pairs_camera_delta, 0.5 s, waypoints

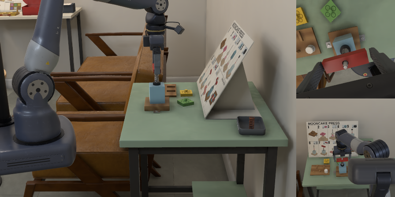R 30 -112 1597, 2 95 32, 5 32 -95, 96. Camera 566, -2 -94 -33

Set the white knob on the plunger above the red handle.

position x=+0 y=-43 z=-1
